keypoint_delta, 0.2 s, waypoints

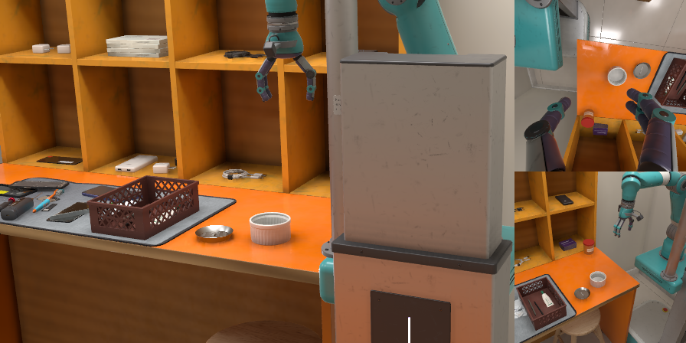R 43 300 1654, 2 100 4, -95 0 32, 73, tips 0 -47 122, 10 41 123, -10 41 123. Camera 635, -1 26 96, 100 5 0

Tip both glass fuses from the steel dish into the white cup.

R464537508491497536516499493t500507500i500488500m500488500
